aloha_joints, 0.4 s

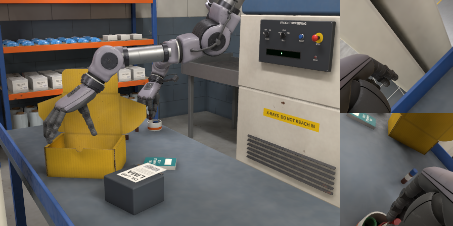R joints -34 26 99 58 -38 -57, 217 -339 66, 0 0 -100, 78 63 0, 8, tips 15 33 124, 21 51 124, 5 59 126, -12 43 56, -28 40 51. L joints 20 -12 65 -15 -49 6, 600 168 179, 0 0 -100, -100 0 0, 96, tips 15 12 123, 26 -105 124, 5 -106 125, -16 -106 122, -40 -102 103. Torso joints 704. Base. Camera 700 1215 505, -33 -91 -26, -94 34 -1
[0.353, -0.205, 1.141, -0.260, -0.859, 0.112, 1.00, 0.015, 0.012, 0.123, 0.026, -0.105, 0.124, 0.005, -0.106, 0.125, -0.016, -0.106, 0.122, -0.040, -0.102, 0.103, -0.596, 0.448, 1.730, 1.004, -0.655, -0.997, 0.08, 0.015, 0.033, 0.124, 0.021, 0.051, 0.124, 0.005, 0.059, 0.126, -0.012, 0.043, 0.056, -0.028, 0.040, 0.051, 0.704, 0.000, 0.000, 0.000]

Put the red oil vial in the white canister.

[0.354, -0.205, 1.140, -0.260, -0.859, 0.113, 1.00, 0.015, 0.012, 0.123, 0.026, -0.105, 0.124, 0.005, -0.106, 0.125, -0.016, -0.106, 0.122, -0.040, -0.102, 0.103, -0.633, 0.482, 1.827, 0.960, -0.679, -0.913, 0.21, 0.015, 0.026, 0.124, 0.022, 0.062, 0.124, 0.005, 0.067, 0.125, -0.012, 0.042, 0.059, -0.028, 0.039, 0.053, 0.704, 0.000, 0.000, 0.000]
